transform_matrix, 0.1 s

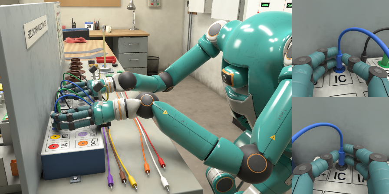R 744 -104 878, 99 12 -11, 12 -99 5, 4, tips 0 -9 144, 12 11 146, -12 12 146. L 741 144 898, 99 -11 -12, -11 -99 -7, 4, tips 0 9 144, 12 -11 146, -12 -12 147. Base. Camera 667 805 1189, -22 -91 -34, -97 23 1
right matrix: 0.107 0.125 0.986 0.744 0.059 -0.991 0.119 -0.104 0.992 0.046 -0.113 0.878; gripper: 0.004; thumb: 0.000 -0.009 0.144; index: 0.012 0.011 0.146; middle: -0.012 0.012 0.146
left matrix: 0.107 -0.114 0.988 0.741 -0.085 -0.991 -0.105 0.144 0.991 -0.073 -0.115 0.898; gripper: 0.004; thumb: 0.000 0.009 0.144; index: 0.012 -0.011 0.146; middle: -0.012 -0.012 0.147
base: 0.000 0.000 0.000

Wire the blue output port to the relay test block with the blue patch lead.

right matrix: 0.110 0.125 0.986 0.745 0.060 -0.991 0.119 -0.105 0.992 0.046 -0.117 0.866; gripper: 0.000; thumb: 0.000 0.021 0.124; index: 0.012 -0.015 0.132; middle: -0.012 -0.014 0.132
left matrix: 0.112 -0.114 0.987 0.741 -0.085 -0.991 -0.105 0.144 0.990 -0.072 -0.121 0.885; gripper: 0.000; thumb: 0.000 -0.020 0.125; index: 0.012 0.014 0.133; middle: -0.012 0.014 0.133
